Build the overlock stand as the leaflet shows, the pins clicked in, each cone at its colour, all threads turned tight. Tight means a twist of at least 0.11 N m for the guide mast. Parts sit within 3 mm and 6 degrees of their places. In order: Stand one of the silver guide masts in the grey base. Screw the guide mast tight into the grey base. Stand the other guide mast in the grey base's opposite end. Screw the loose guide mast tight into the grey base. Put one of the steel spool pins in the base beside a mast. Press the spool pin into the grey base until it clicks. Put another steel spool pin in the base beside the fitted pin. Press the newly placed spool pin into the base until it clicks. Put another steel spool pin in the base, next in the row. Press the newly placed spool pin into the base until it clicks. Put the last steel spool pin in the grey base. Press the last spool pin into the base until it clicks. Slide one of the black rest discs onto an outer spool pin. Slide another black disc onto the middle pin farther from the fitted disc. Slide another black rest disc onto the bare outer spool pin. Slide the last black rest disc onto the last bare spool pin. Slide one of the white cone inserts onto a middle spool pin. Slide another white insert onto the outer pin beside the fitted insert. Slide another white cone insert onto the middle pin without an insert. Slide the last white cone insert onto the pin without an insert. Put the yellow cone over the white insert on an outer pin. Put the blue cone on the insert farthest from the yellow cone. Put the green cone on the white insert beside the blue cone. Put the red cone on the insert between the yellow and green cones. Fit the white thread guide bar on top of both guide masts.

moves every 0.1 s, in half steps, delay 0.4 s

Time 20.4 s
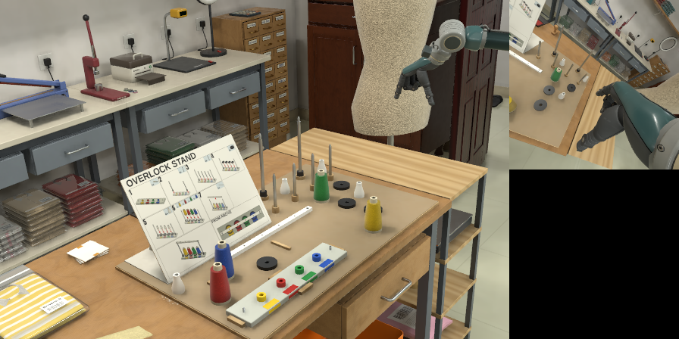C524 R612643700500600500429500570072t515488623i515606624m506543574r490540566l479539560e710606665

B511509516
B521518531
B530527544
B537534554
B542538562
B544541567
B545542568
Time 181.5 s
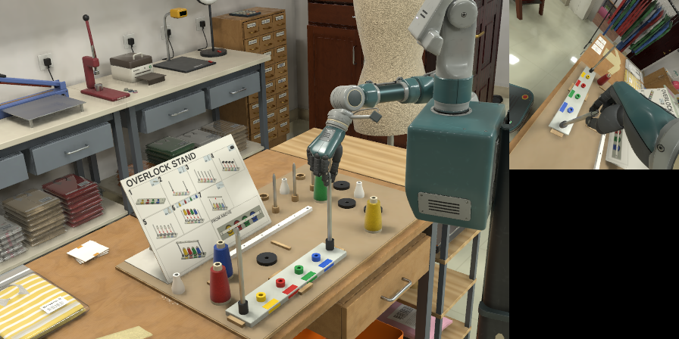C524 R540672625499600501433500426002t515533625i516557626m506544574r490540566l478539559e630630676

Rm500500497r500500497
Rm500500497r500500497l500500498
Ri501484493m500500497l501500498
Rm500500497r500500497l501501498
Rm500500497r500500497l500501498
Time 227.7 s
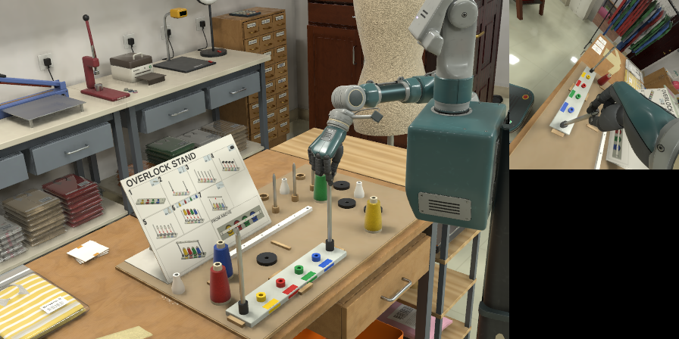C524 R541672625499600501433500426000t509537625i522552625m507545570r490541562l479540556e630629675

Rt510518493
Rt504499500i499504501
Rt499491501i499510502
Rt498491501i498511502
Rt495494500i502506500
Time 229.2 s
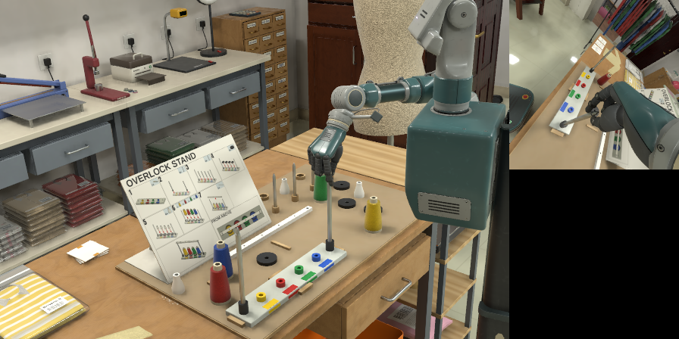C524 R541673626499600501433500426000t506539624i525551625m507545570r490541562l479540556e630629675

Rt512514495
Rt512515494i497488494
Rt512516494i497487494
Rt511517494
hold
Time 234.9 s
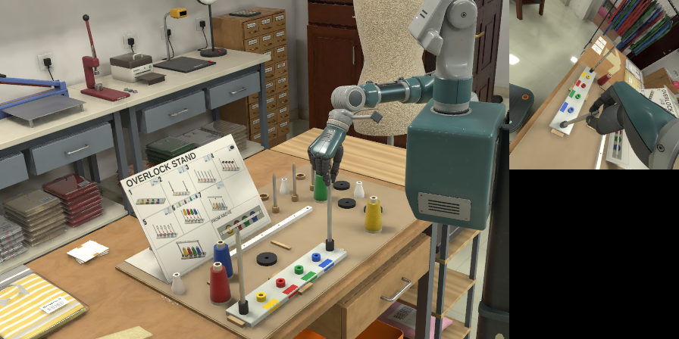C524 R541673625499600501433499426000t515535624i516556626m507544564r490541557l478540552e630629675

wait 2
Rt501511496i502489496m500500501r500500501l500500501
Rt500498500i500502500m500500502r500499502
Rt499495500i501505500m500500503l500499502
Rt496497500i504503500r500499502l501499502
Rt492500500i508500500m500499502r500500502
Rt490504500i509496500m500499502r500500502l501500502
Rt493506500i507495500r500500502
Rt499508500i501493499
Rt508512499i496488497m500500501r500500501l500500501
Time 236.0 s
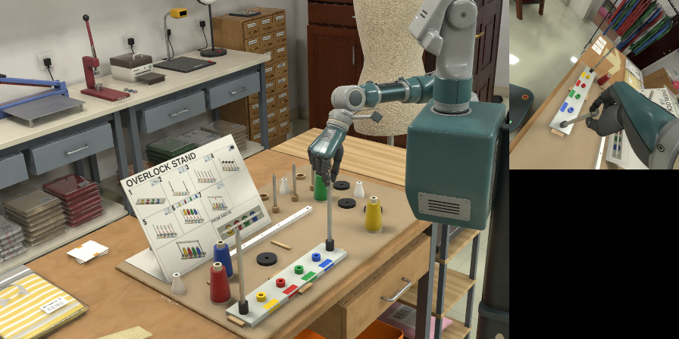C524 R541673625499600501433500426006t514531624i518559626m507545565r490541558l478540553e630629675

Rt512514497i493484495
Rt514509498i495490496m500500501r500500501
Rt513509497
Rt514511497i498491496
Rt513513496i498490496m500500501
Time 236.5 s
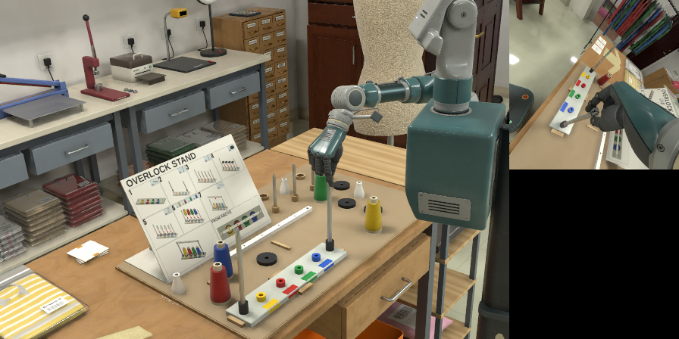C524 R541673625499600501433500426000t506538624i525551625m507544567r490541561l478540555e630629675

Rt512515495i498489495
Rt511516494i498487494
hold
Rt509518493
Rl501500501
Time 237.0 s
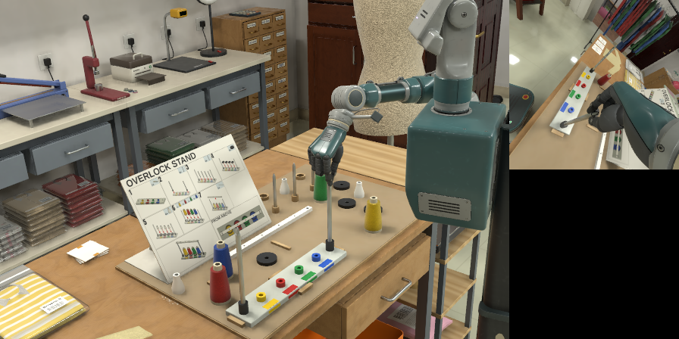C524 R541673625499600501433500426000t509536625i521552626m507544568r490541562l478540556e630629675

Rt498494501i499506501r500500501
Rt497490501i499508501
Rt497490501i499509501
Rt495494500i501506500
Rt492499500i506501500
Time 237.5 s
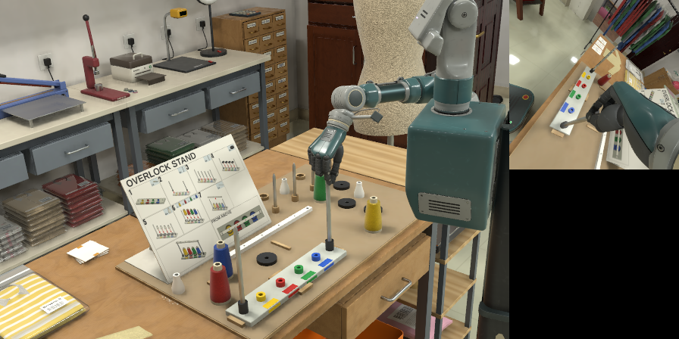C524 R541673625499600500433500426000t519541623i517551625m507544569r490541562l478540556e630629675

Rt489503500i509497500
Rt490505500i509495500
Rt496507500i504494500
Rt504510499i498490498
Rt511514498i494485496
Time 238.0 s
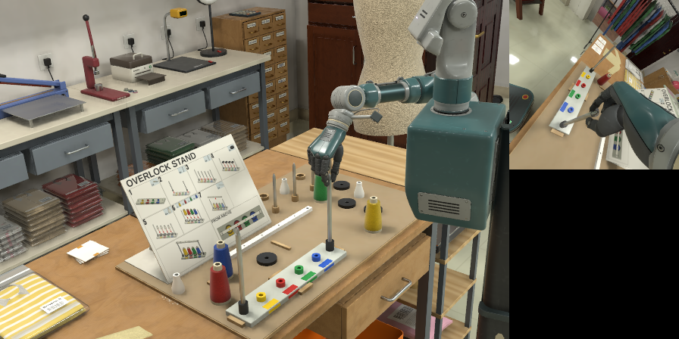C524 R541673625499600501433500426006t513531624i518560625m507544569r490541563l479540557e630629675

Rt512514497i494485495
Rt513509498i496490496
Rt514510498i498491496
Rt515512496
Rt514514495i498489494
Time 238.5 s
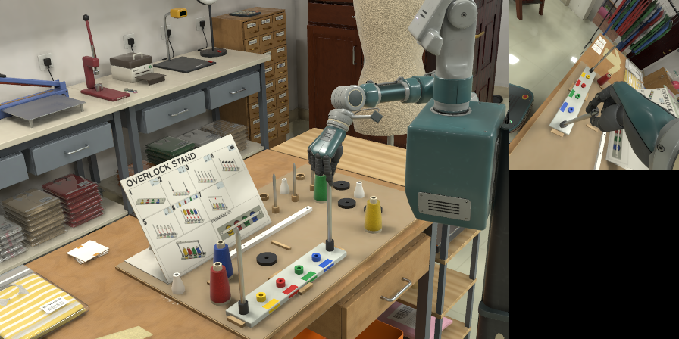C524 R541673625499600501433500426000t506538624i524551625m507544569r490541563l479540557e630629675

Ri497487494
Rt511516494
hold
Rt504514494
hold
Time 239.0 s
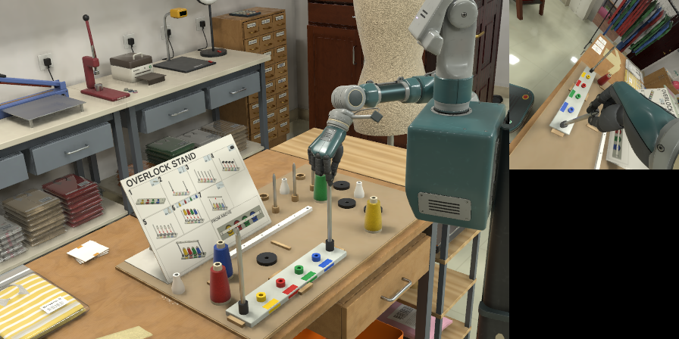C524 R541673625499600501433500426000t510536625i522553626m507544569r490541563l479540557e630629675

Rt498493500i499508501
Rt498490501i499511502
Rt497491501i499510501
Rt493496501i503505501
Rt490501500i508499500
Rt489505500i510496500
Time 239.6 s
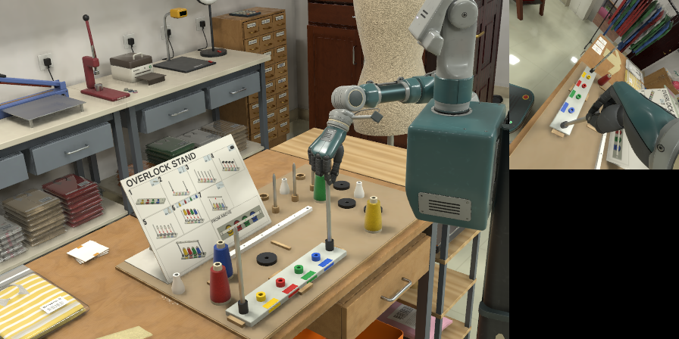C524 R541673625499600501433500426000t518537623i517552624m507544569r490541563l479540557e630629675

Rt493506500i507494500
Rt501509499i501491498
Rt509513498i495487496
Rt512515496i493484494
Rt513509498i495490497
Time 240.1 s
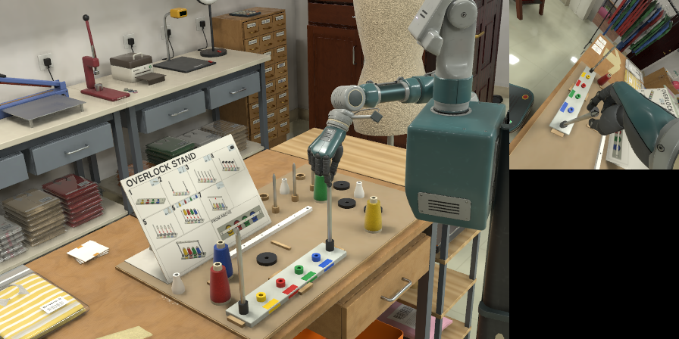C524 R541673625499600501433500426002t506534624i525557626m507544569r490541563l479540557e630629675

Rt513510498i497491497
Rt514511497i499492496
Rt514513496i499490495
Rt513514495i498489494
Rt512515494i498487494
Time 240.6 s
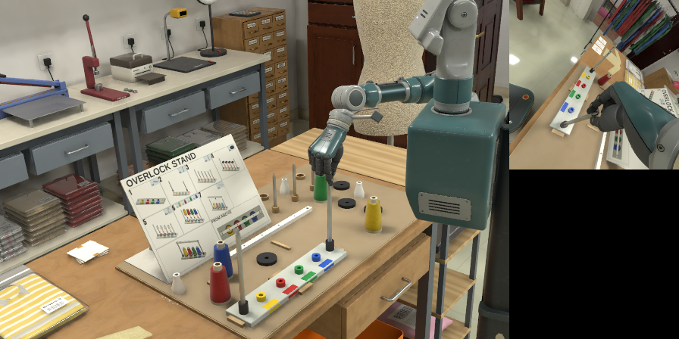C524 R541672625499600501433500426000t507537624i521551626m507544569r490541563l479540557e630629675

Rt511516494i498486494
Rt510517493
Rt509518493
Rt502499499i499502500
Rt498493500i499507500
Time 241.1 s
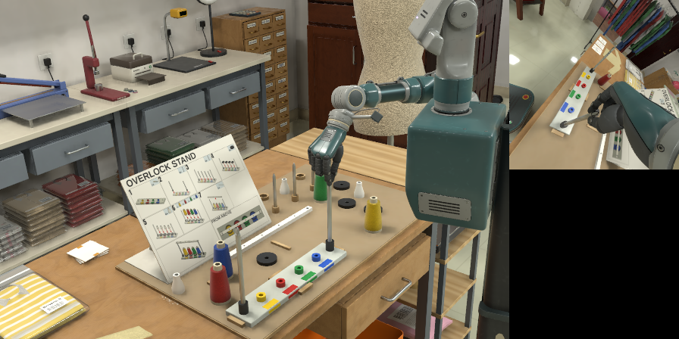C524 R541673625499600501433500426000t512535624i519554625m507544569r490541563l479540557e630629675

Ri499509501
Rt494494501i502506501
Rt491500500i507500500
Rt489503500i510496500
Rt491505500i509495500
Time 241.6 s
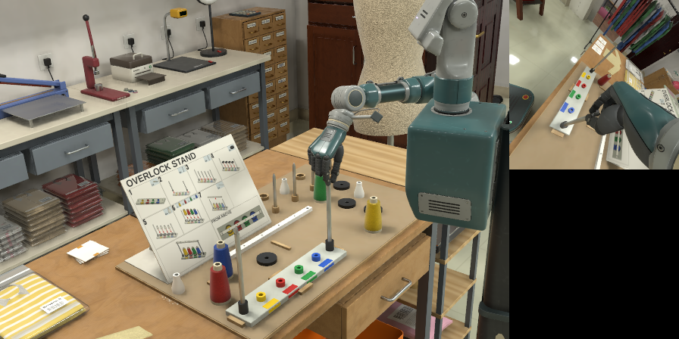C524 R541673625499600501433500426002t518534623i516557625m507544569r490541563l479540557e630629675

Rt498507500i503493499
Rt506511499i497489497
Rt511515498i493484495
Rt514510498i495489496
Ri496491496
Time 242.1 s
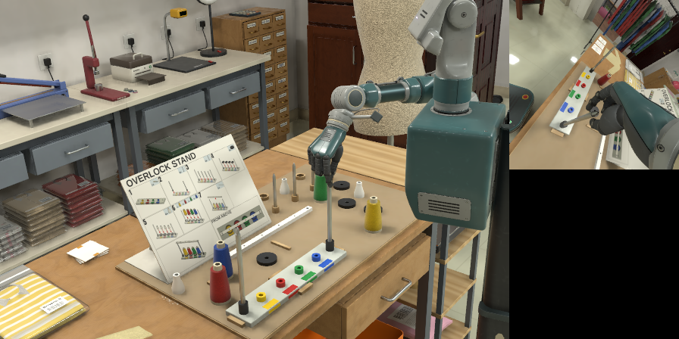C524 R541673625499600501433500426001t505534624i527556626m507544569r490541563l479540557e630629675

Rt513510497
Rt513512496i497490495
Rt512514495
Rt512515494i498487494
Rt510517494
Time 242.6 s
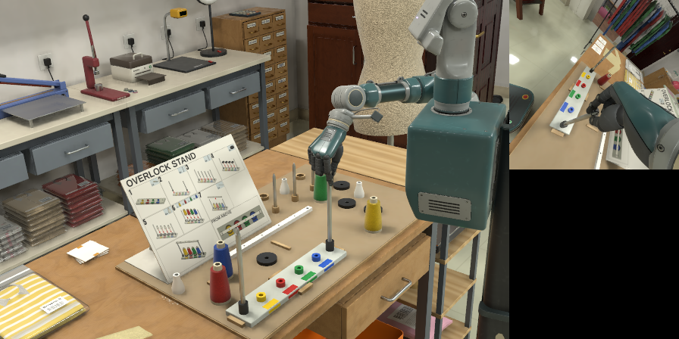C524 R541672625499600501433500426000t508537625i522551625m507544569r490541563l479540557e630629675

Ri499485494
Rt509518494
Rt504500500i497502500
Rt504497500i497504500
Rt504495500i498506500
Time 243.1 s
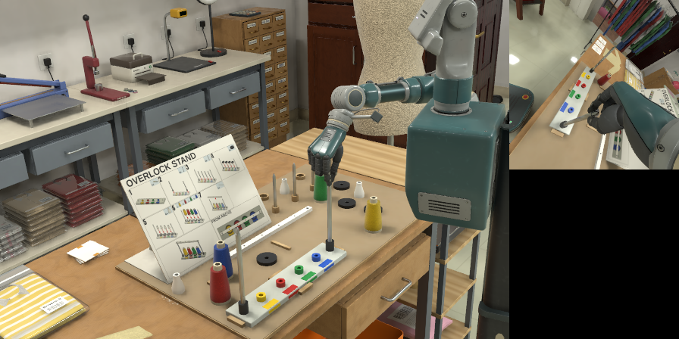C524 R541673625499600501433500426000t512535624i520554626m507544569r490541563l479540557e630629675

Rt500497500i500504500
Rt494499500i505501500
Rt490503500i509498500
Rt490505500i510495500
Rt494507499i505494499
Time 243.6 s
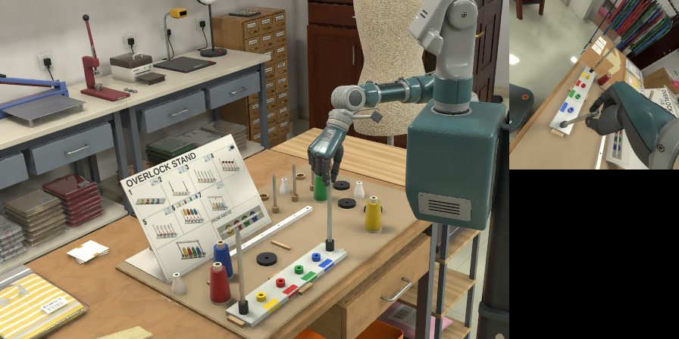C524 R541673625499600501433500426005t516531625i516559626m507544569r490541563l479540557e630629675

Rt503509499i499491498
Rt510513497i495486495
Rt512515497i494485495
Rt513510498i495490497
Ri496490496
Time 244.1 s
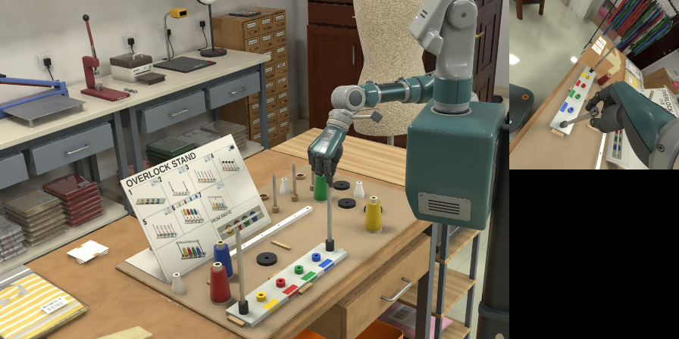C524 R541673625499600501433500426000t505536624i526555626m507544569r490541563l479540557e630629675

Rt514511497i498491496
Rt513514495i499490495
Ri498488494
Rt511516494
Rt510517494i499486494
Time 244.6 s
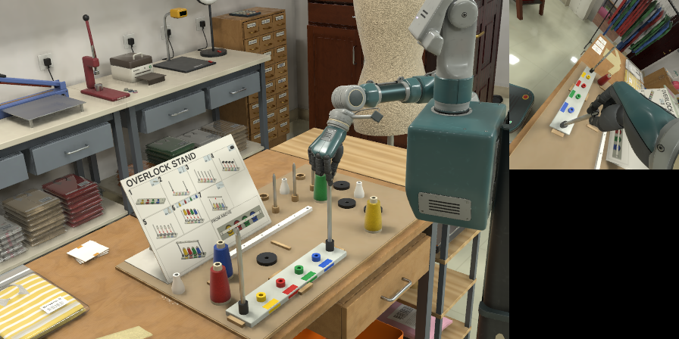C524 R541672625499600501433500426000t508536625i521552626m507544569r490541563l479540557e630629675

Rt509518493
hold
Rt500497499i499504500
Rt497490501i498510501
Rt496490501
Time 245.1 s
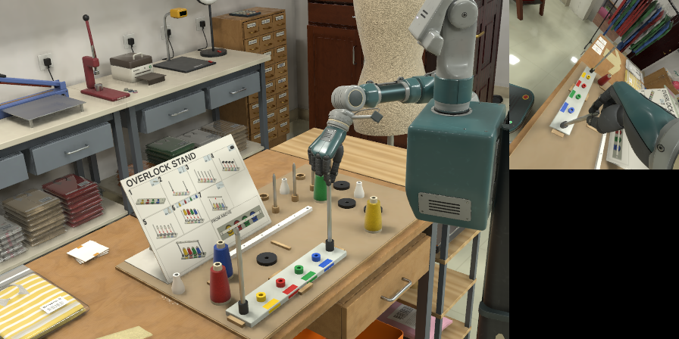C524 R541673625499600501433500426000t514535625i517554626m507544569r490541563l479540557e630629675

Rt494495501i503505501
Rt491500500i508500500
Rt489504500i510496500
Rt492506500i507494500
Rt499508500i502492499
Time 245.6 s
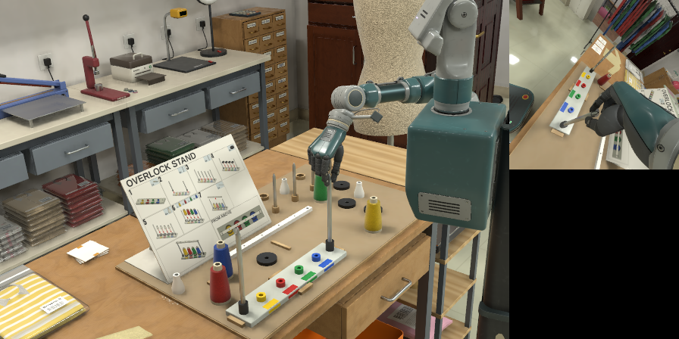C524 R541673625499600501433500426006t516531624i516559625m507544569r490541563l479540557e630629675

Rt507512499i496488497
Rt512515497i494485495
Rt514510498i495490496
hold
Rt514510497
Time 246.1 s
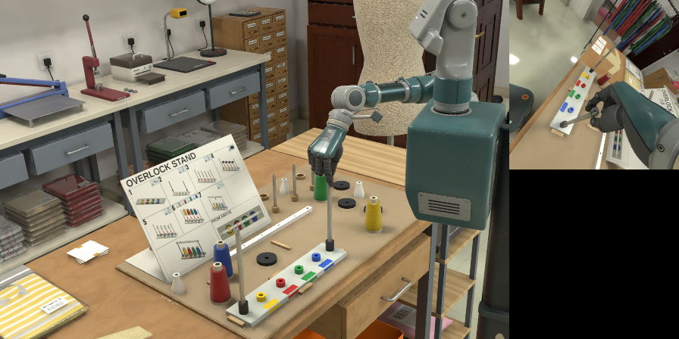C524 R541673625499600501433500426000t505537624i526553625m507544569r490541563l479540557e630629675

Rt513513496
Rt512514495i498488495
Rt511516494i497487494
Rt511516493i498486493
Rt511517493
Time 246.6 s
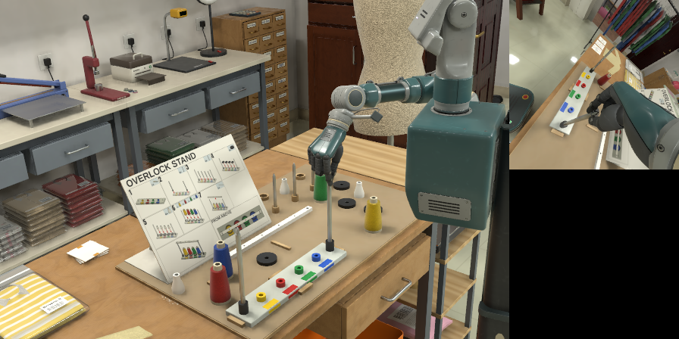C524 R541672625499600501433500426000t510536625i522552626m507544569r490541563l479540557e630629675

Ri500485494
Rt503500500i496503500
Rt503497500i496505500
Rt501496500i499505500
Rt498497500i502503500
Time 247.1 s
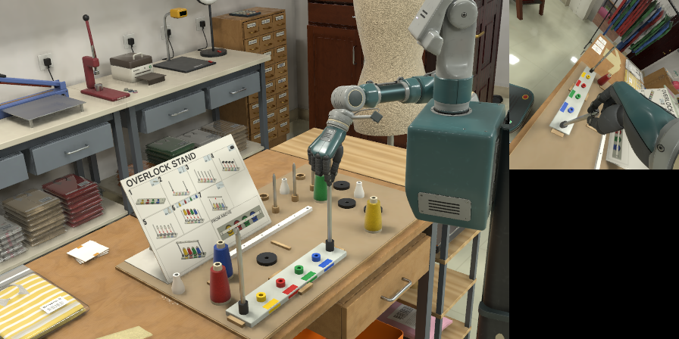C524 R541673625499600501433500426000t513535624i520554625m507544569r490541563l479540557e630629675

Rt493499500i506501500
Rt490503500i510497500
Rt490505500i509495500
Rt496507499i504494499
Rt504510499i497490498
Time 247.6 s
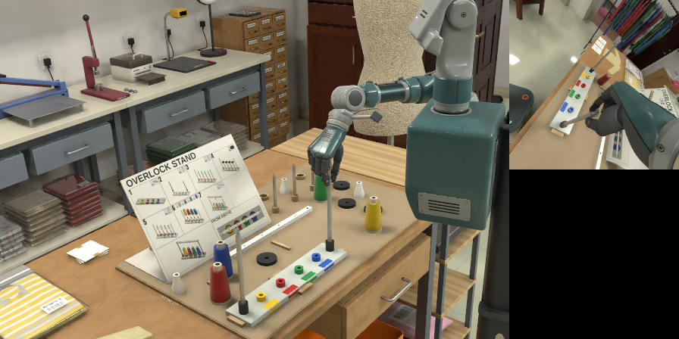C524 R541673625499600501433500426006t515531624i517560626m507544569r490541563l479540557e630629675

Rt511514497i494485495
Rt512514497i494485495
Rt514509498i497491496
Rt514510497i498491496
Rt514512497i499490496
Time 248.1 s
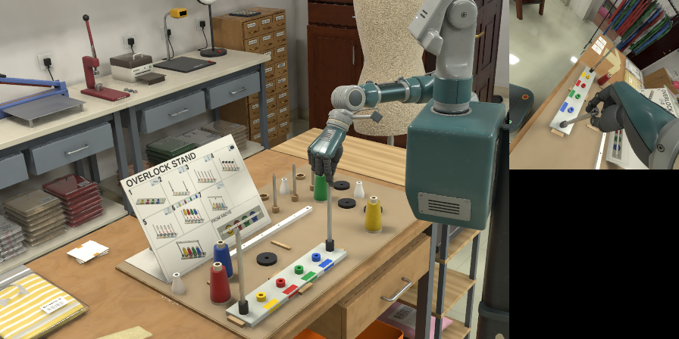C524 R541673625499600501433500426000t506538624i524552625m507544569r490541563l479540557e630629675

Rt513513496i497488495
Rt512515495i497487494
Rt511516494
Rt510517493i499485493
hold
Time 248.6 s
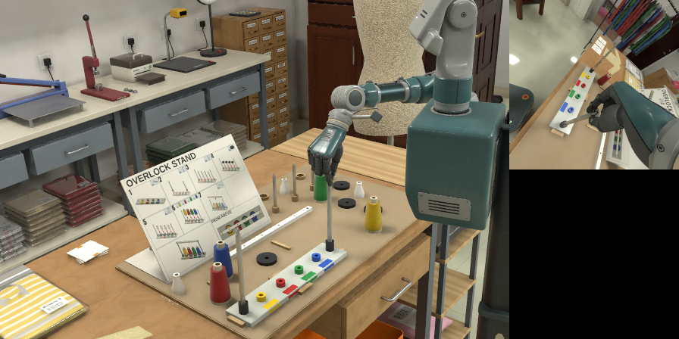C524 R541672625499600501433500426000t510537625i522553626m507544569r490541563l479540557e630629675

Rt509518493
Rt503498500i500503500
Rt503495500i499506500
Rt501496500i500505500
Rt496498500i504503500
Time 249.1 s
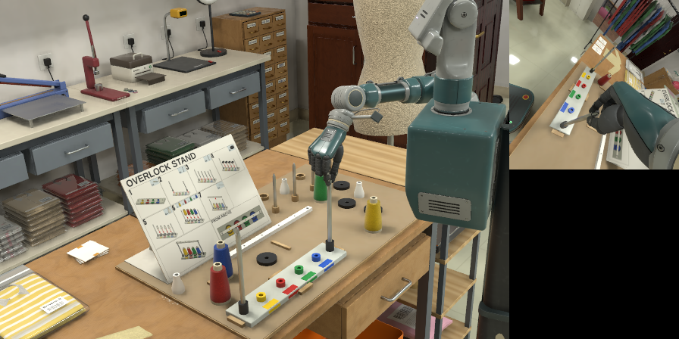C524 R541673625499600501433500426000t513535624i516555626m507544569r490541563l479540557e630629675

Rt491502500i509499500
Rt489505500i510496500
Rt493506500i507494500
Rt501509499i500491499
Rt509513498i495487496
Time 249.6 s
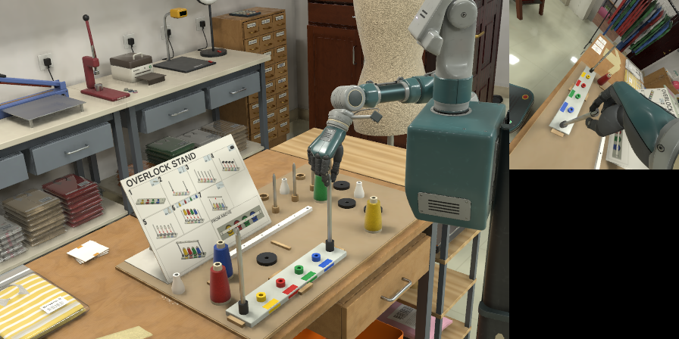C524 R541673625499600501433500426007t513530624i518560626m507544569r490541563l479540557e630629675

Rt512515496i493484494
Rt514510498i496490496
Ri497491496
Rt514511497
Rt512513496i497489495
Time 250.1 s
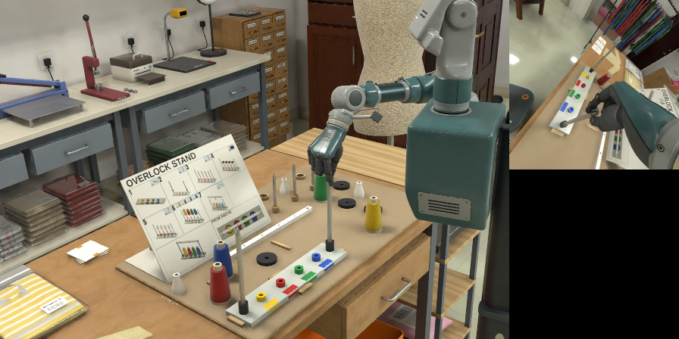C524 R541673626499600501433500426000t507538624i525551625m507544569r490541563l479540557e630629675

Rt512514495
Rt512515494i498488494
Ri499487494
Rt512517493
Rt506516494
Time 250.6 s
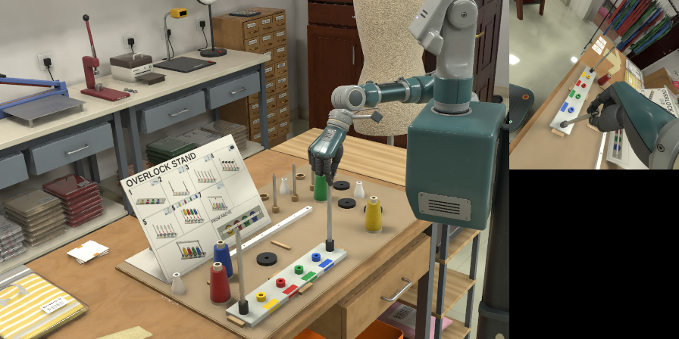C524 R541673625499600501433500426000t508537625i521552625m507544569r490541563l479540557e630629675

R499498498502500500500t499495500i497508502
Rt499492501i497511502
Rt499492501i497511502
Rt496495501i502506501
Rt492500500i507500500
Rt489504500i510497500
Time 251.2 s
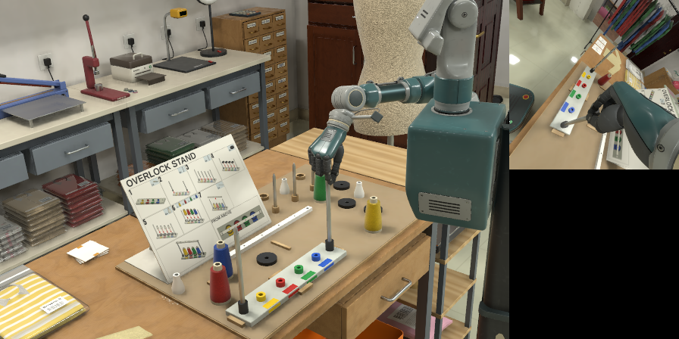C524 R541673625499600501433500426000t517538623i518550624m507544569r490541563l479540557e630629675

Rt490505500i508495500
Rt497507499i503493499
Rt506511498i497489497
Rt512515497i494485495
Rt514510498i495489496
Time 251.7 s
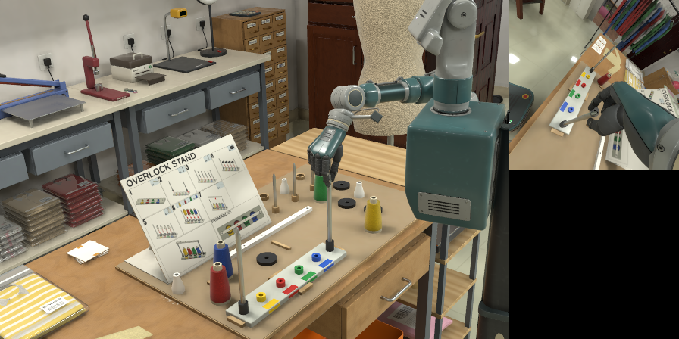C524 R541673625499600501433500426004t509532624i523559626m507544569r490541563l479540557e630629675

hold
Rt513510497
Rt512512496
Rt512514495i497489494
Rt512515495i497488494
